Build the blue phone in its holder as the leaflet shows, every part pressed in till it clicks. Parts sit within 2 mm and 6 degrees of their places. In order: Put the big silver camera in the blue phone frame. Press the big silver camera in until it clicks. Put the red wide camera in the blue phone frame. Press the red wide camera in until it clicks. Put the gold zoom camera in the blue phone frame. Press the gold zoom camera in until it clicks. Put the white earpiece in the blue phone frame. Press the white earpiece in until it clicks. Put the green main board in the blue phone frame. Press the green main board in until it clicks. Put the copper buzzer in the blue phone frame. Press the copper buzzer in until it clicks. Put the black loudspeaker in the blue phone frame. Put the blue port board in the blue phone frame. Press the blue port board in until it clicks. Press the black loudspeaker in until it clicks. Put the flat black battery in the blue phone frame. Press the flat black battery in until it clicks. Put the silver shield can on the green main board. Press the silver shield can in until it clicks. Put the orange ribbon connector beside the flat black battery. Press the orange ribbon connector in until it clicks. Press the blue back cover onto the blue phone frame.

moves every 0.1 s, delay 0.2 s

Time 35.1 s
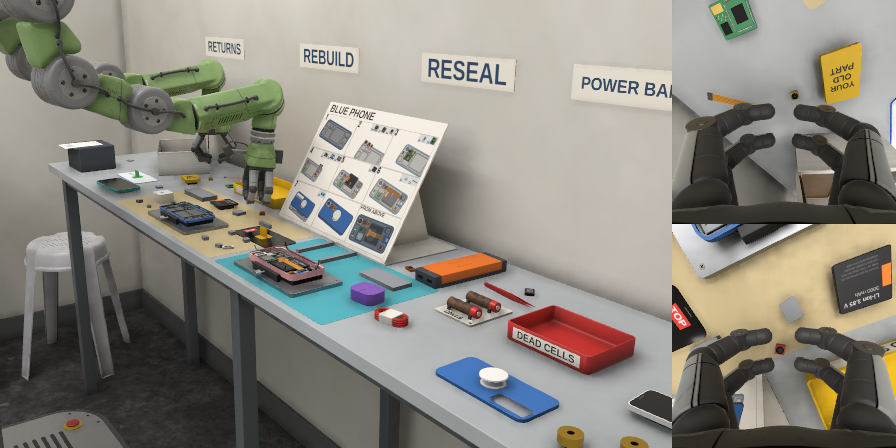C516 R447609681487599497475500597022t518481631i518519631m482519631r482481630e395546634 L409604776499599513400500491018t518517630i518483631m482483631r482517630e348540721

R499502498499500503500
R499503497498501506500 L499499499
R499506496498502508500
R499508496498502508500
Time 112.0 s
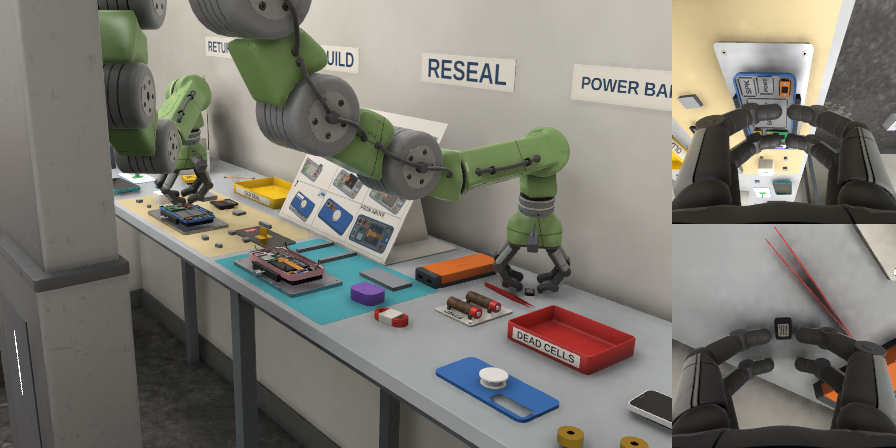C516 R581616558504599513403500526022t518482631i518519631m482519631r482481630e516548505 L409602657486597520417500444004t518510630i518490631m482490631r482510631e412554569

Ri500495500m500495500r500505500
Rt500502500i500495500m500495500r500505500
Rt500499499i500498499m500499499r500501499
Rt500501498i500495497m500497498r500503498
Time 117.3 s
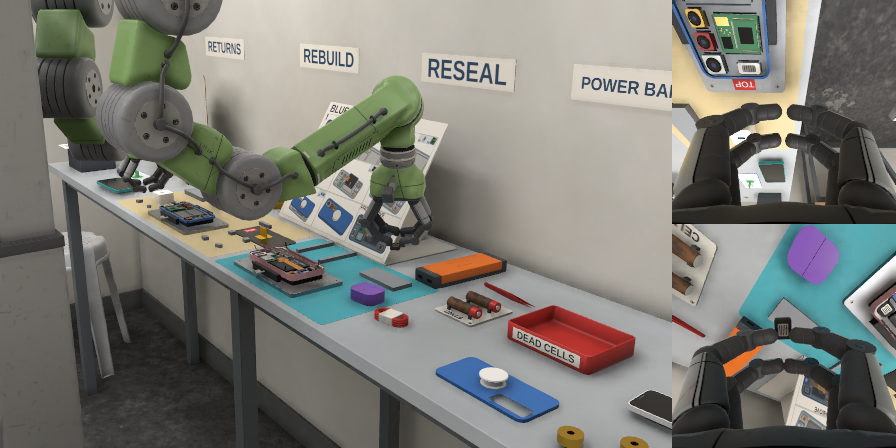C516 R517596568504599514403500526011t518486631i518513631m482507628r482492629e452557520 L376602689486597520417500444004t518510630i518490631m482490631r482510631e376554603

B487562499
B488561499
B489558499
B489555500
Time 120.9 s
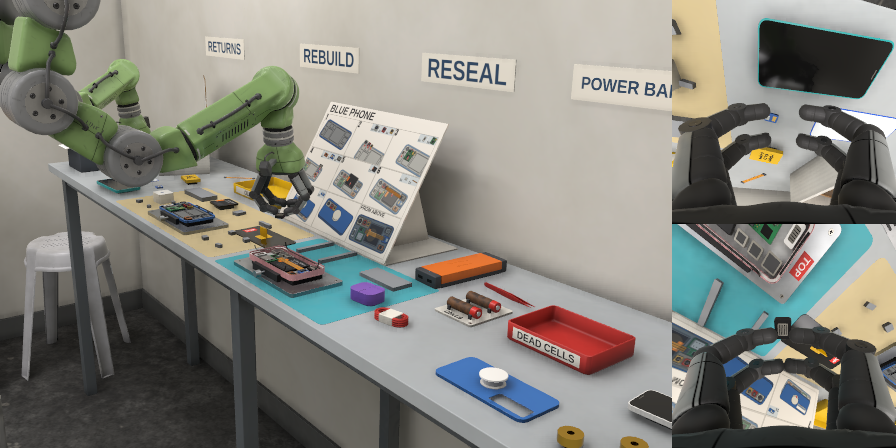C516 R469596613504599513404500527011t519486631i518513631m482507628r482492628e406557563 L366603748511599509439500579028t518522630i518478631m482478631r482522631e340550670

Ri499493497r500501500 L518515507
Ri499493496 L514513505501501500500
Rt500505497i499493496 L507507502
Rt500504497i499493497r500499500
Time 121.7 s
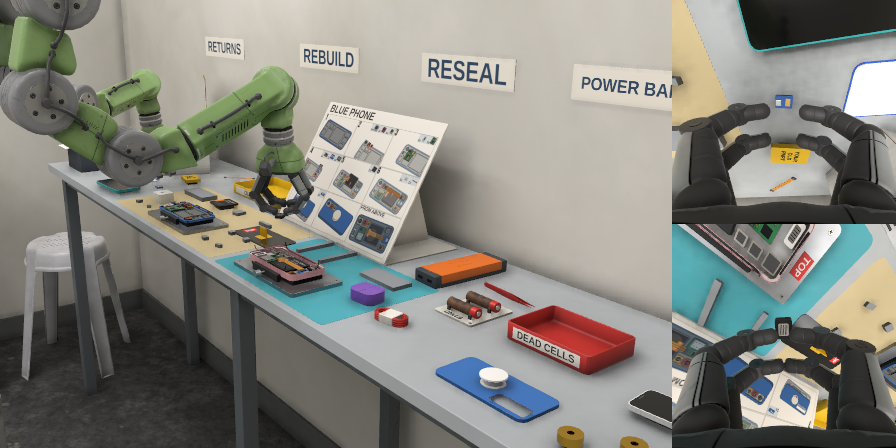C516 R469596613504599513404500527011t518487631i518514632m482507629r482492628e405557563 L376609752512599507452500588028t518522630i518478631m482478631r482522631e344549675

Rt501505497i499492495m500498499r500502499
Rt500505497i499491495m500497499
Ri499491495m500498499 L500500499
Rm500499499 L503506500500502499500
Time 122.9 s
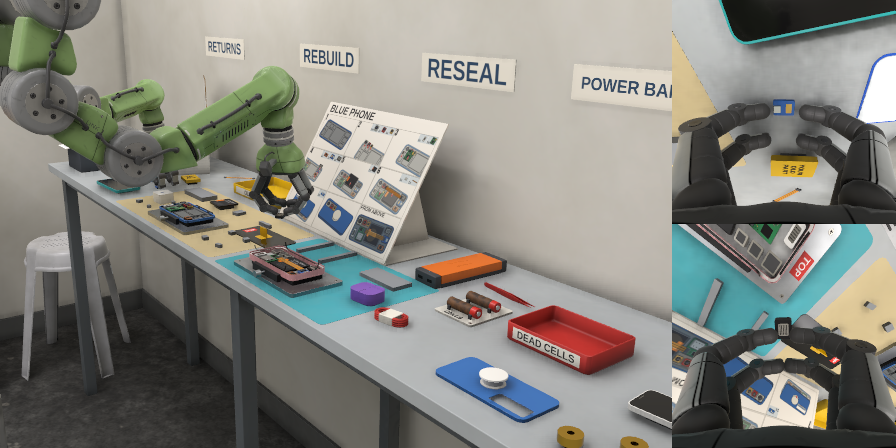C516 R469596613504599513404500527011t518487631i518514631m482507629r482492629e405557563 L378616753513599506455500589028t518522630i518478631m482478631r482522631e345550676

Ri499494497 Li500505500m500505500r500495500
Rt500504498i499494497m500500499 Lt500497500i500505500m500505500r500495500
Rt500505497i499493496m500498499r500501500 Lt500498500i500505500m500505500r500495500
Ri499492496m500498499r500502499 Lt500502499i500501499m500501499r500499499
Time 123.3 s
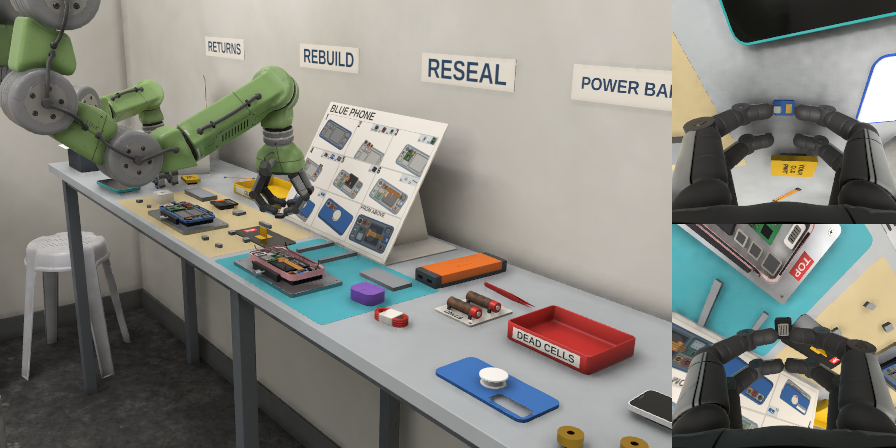C516 R469596613504599513404500527011t518487631i518514631m482508629r482492628e405557563 L378616753513599506455500589017t518516631i518483631m482484631r482517631e345550676

Ri499492496m500498499 Lt500500498i500504497m500503498r500497498
Ri499492496 Lt500497497i500506496m500505497r500495497
Ri499492496 Lt500495498i500506497m500506497r500494497
L500495499t500493498i500508498m500506498r500494498
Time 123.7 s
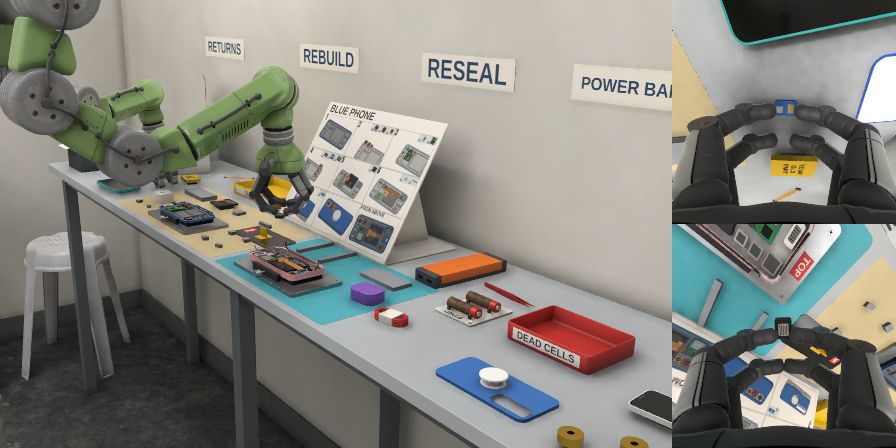C516 R469596613504599513404500527011t518487631i518514631m482507628r482493628e405557563 L378616753513599506455500589017t518518630i518485629m482487629r482513629e345550676

Ri499493496m500499500 L500491499
Ri499493496 L500487499t500493497i500509496m500503499r500497499
Rt500504497i499493496m500500501r500501500 L500484498t500493497i500511495
Ri499493496m500500499 L500483498
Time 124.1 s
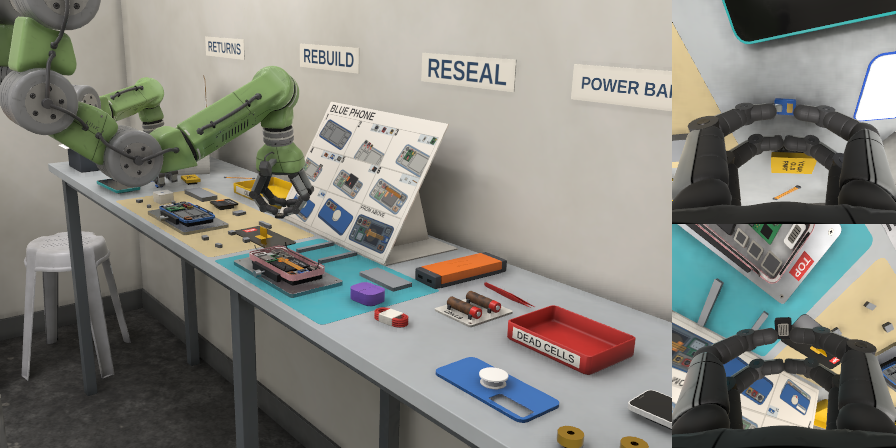C516 R469596613504599513404500527011t518487631i518514631m482507628r482493628e405557563 L378613753513599506455500589016t518516631i518484631m482493627r482507627e345549676

Ri499493497m500500499r500500501 L499484499t500495497i500509496m500500501r500500501
Rt500504498i499494497 L499490500t500495497i500507497m500499501r500501501
Rt500505498i499493497m500499500r500501500 Lt500496498i500506498m500498502r500502502
Rt500505497i499492496r500501499 L500499499t500497498i500505498m500497501r500503501
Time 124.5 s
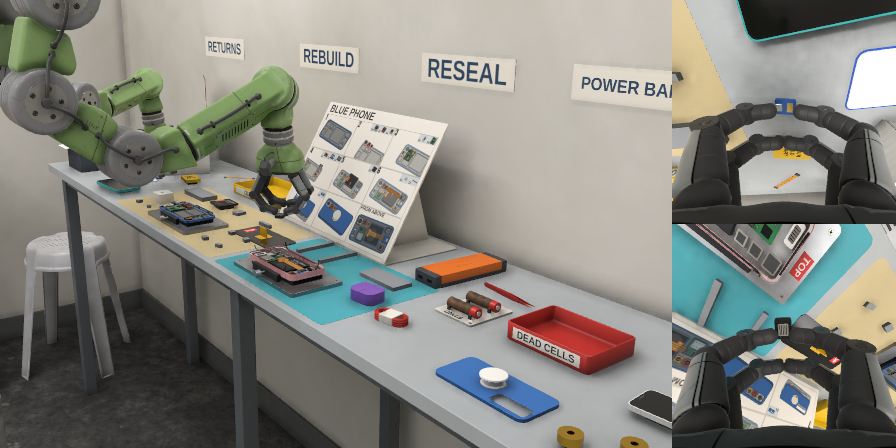C516 R469596613504599513404500527011t518487631i518513631m482507628r482492629e405557563 L378607753513599507455500589016t518516631i518485631m482493628r482507628e345548676

Ri499492496 Li500504498m500497501r500503501
Rt500504497i499493496r500500499 L501498497t500498499r500503501
Rt500504498i499493497m500501500 L504494488m500498501
Ri499494497 L509490478500499500500m500499501
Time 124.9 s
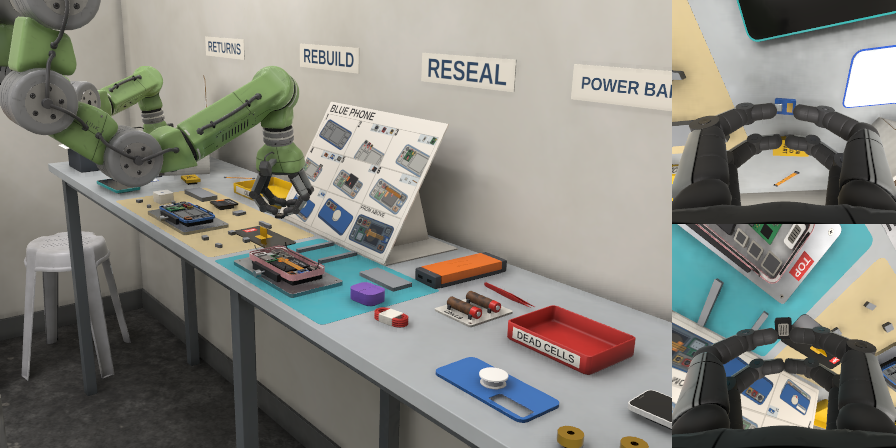C516 R469596613504599513404500527011t518487631i518514631m482507628r482493629e405557563 L378607753513599506455500589016t518516631i518485632m482490629r482510629e345548676

Ri499493496m500499500 L515490467t501496498i500505498m500501500r500499500
Rt500505497i499492496r500501500 L519491458500498500500i500506497m500502499r500497499
Ri499492496m500498499 L521495453499498500500t500495497i500507496m500503498
Ri499492496 L523498452499498500500i500507497m500502499
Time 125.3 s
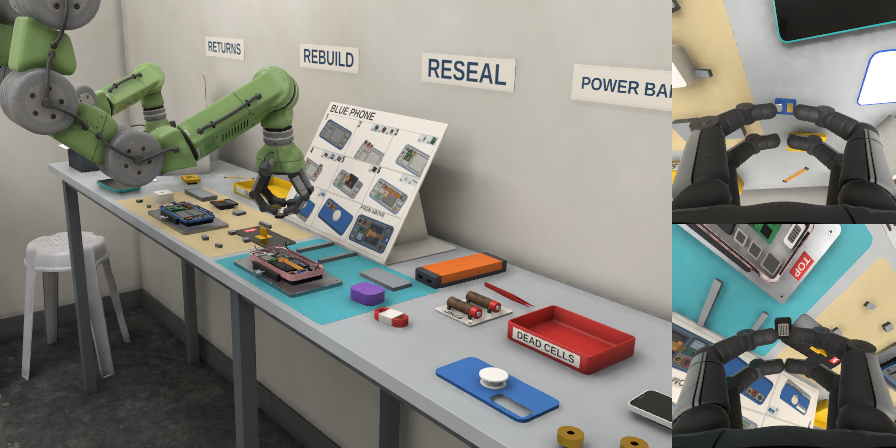C516 R469596613504599513404500527011t518487631i518513631m482507628r482492628e405557563 L383604742512599507454500589016t518516631i518485632m482489630r482511629e345550665

Ri499493496m500500499 L524500453499498500500t500496498i500506497e499508471
L524501453499498500500m500499501r500501500e498508473
Rt500504498i499493497 L525500453499498500500t500497498i500505498
Ri499493497 L525499453499497500500i500504498m500498501r500502501
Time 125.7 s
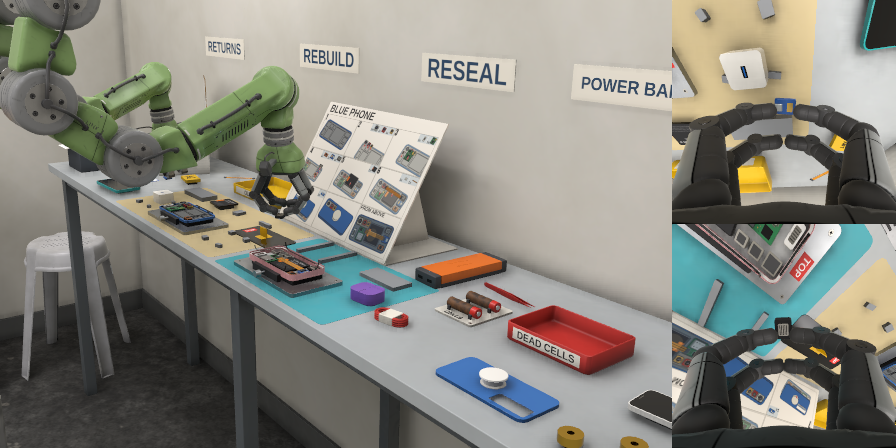C516 R469596613504599513404500527011t518487631i518514631m482507628r482492628e406557563 L394603720512599507451500587016t519516631i518485632m482491628r482509629e344554652

Ri499493496m500499500 L524500452
Ri499493496 L524500452499498499500t500498499m500498501
L524500452500498499500
L522500452500498500500
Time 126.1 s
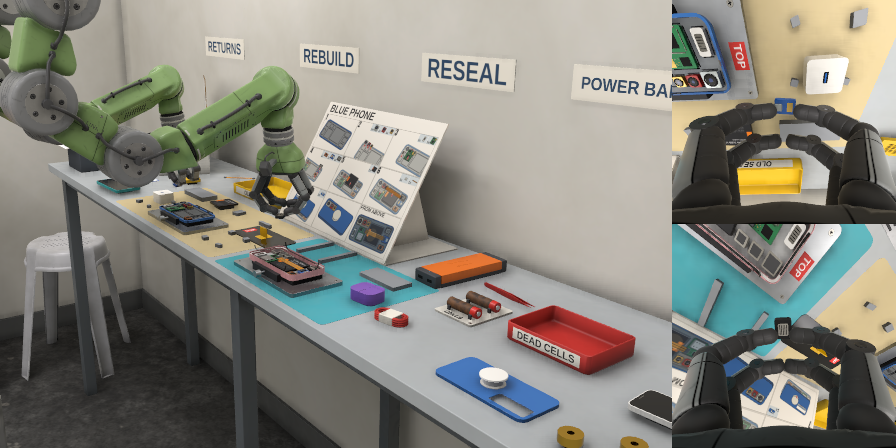C516 R469596613504599513404500527011t518486631i518513631m482507628r482493628e406557563 L403603702512599507448500585016t518516631i518485632m482490629r482510629e342554643

Ri499494497 L521501452499498500500t500497499m500501500
L520500451499497499500t500497498i500505498m500501499
Ri499494497m500500501r500499500 L519500451499497499500
Ri499494497 L517500453499498500500
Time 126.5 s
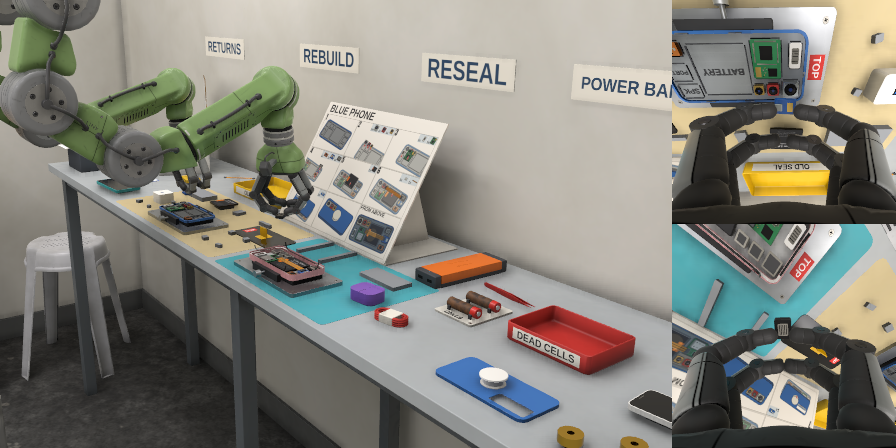C516 R469596613504599513404500527011t518486631i518513631m482507628r482493628e406557563 L413603682511599508445499583016t518516631i518485631m482489630r482511629e340554636

Ri499494497 L514502460499499500500t500496498i500506497m500501499r500499499
Ri499494497 L511504470499499499500r500498499
Ri499494497 L508507479i500507497m500502500
Ri499494497 L506510485t500495498m500502500
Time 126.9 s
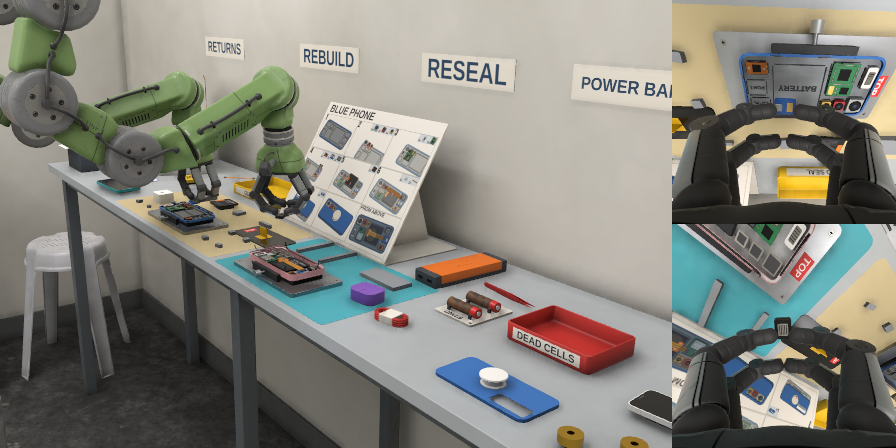C516 R469596613504599514404500527011t518486631i518513631m482507629r482492629e406557563 L419604663511599509442499582016t518516631i518485632m482490629r482510629e340553634

Ri499494497 L503507492499500500500t500496498m500501500
Ri499495497 Li500506497m500499500
Ri499495497 Lt500497498i500505497r500501500
Ri499494497 Lm500498501r500502501
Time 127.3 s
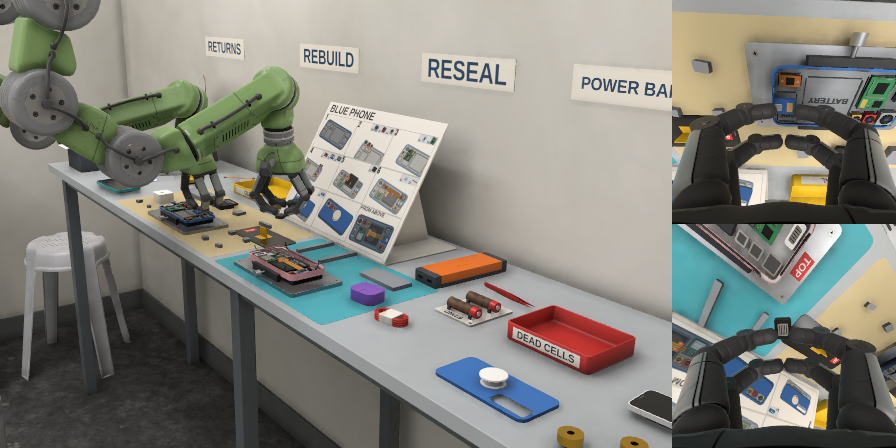C516 R469596613504599514404500527011t518486631i518513631m482507629r482492629e406557563 L422607658511599508442500581016t518516631i518485632m482492629r482509629e340554633

Ri499494497 Lt500498499i500504498m500498501
Ri499494497 Lr500502501
Ri499494497 L499500500
Ri499494497
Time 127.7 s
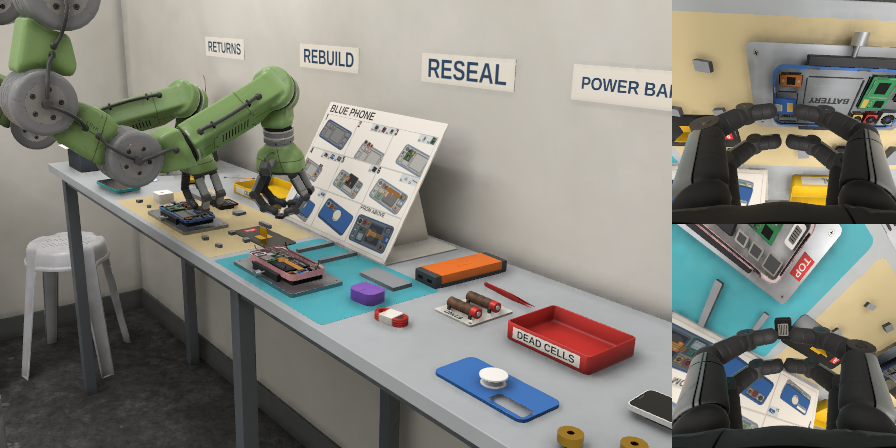C516 R469596613504599514404500527011t518487631i518513631m482507629r482492629e406557563 L422607658511599508442500581016t518517631i518485631m482490629r482510629e340554633

Ri499494497 Lt500496498i500505498m500501500r500499500
Ri499494497 Li500505497
Ri499494497 Lm500501499r500498499
Ri498494497 Lt500497498
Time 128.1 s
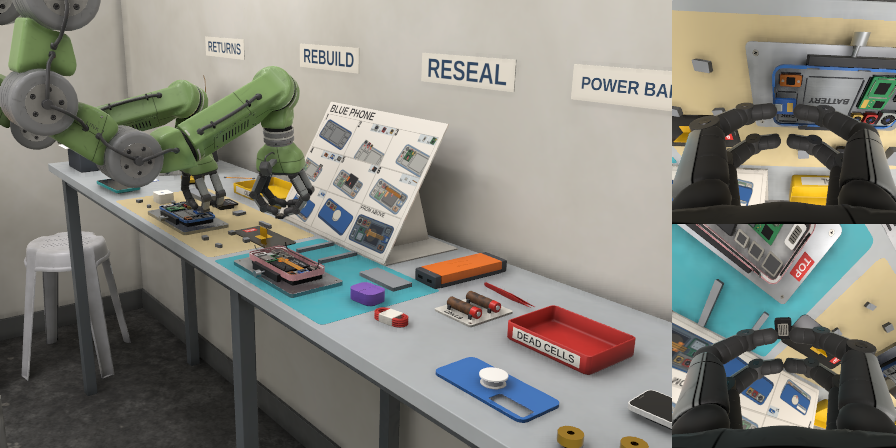C516 R469596613504599514404500527011t518487631i518513631m482507629r482492629e406557563 L422607658511599508442500581016t518516631i518485632m482490629r482511629e340554633

Ri498494497 Lr500500499
Ri498494497 Lr500501500
Ri498494497 L499502501
Ri498494497 L498506501501499500500t500496498i500506497m500501500r500499500
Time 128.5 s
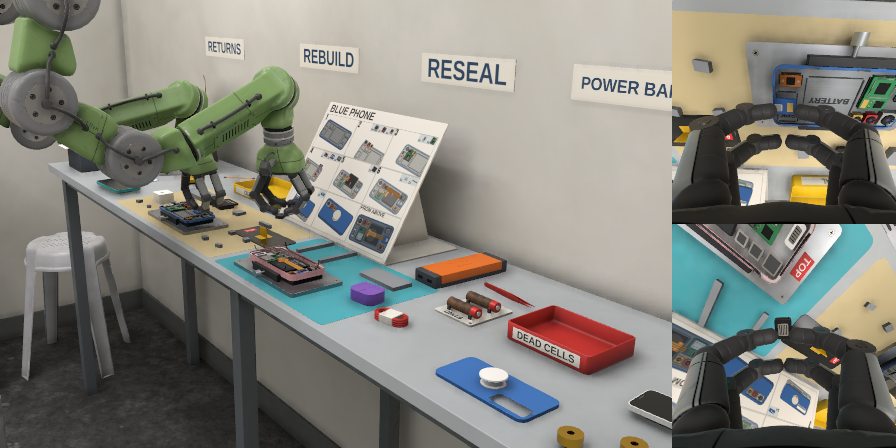C516 R469596613504599514404500527011t518487631i518513631m482507629r482492629e406557563 L422607658511599508442500581016t518517631i518485631m482490629r482510629e340554633

Ri498494497 L498507501t500495498i500507497
Ri498494497 L499506500r500498500
Ri498494497
Ri498494497 Lt500497498i500505498r500499500
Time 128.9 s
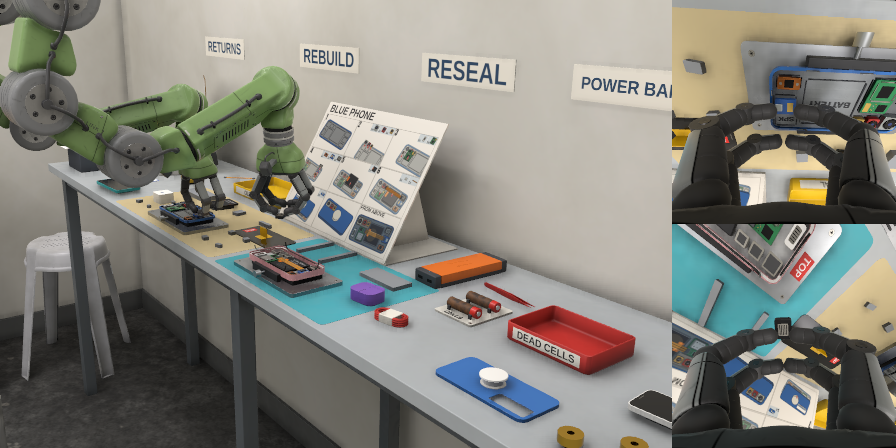C516 R469596613504599514404500527011t518487631i518513631m482507629r482492629e406557563 L421610658511599508441500581016t518516632i518485631m482491629r482509629e340555633

Ri498494497 Lt500499499i500502499r500501500
Ri498494497 Lt500501500i500499500m500499500
Ri498494497 Lt500502500m500498500r500502500
Ri498494497 Lt500503500i500497500m500497500r500503500
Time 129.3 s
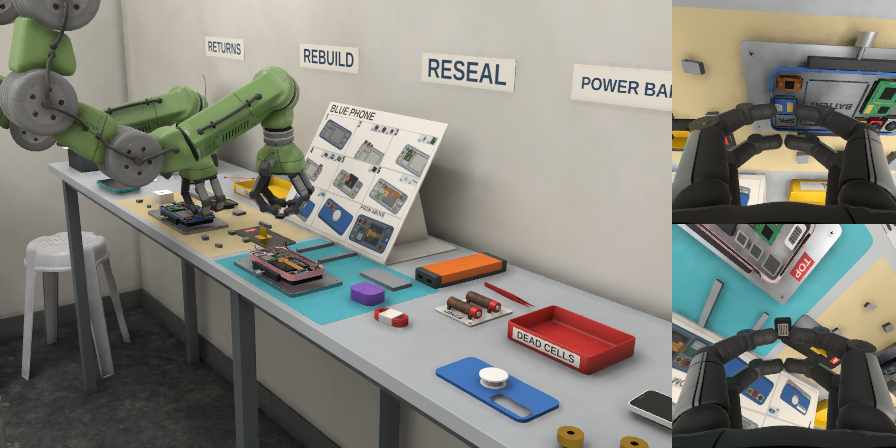C516 R469596613504599514404500527011t518487631i518513631m482507629r482492629e406557563 L421610658511599509441500581016t518517631i518485631m482491629r482509629e340555633

Ri498494497 Lt500503500i500497500m500497500r500504500
Ri498494497 Lt500504500i500495500m500492501r500508501
Ri498494497 Lt500501499i500497499r500507501
Ri498495497 Lm500494501r500506501
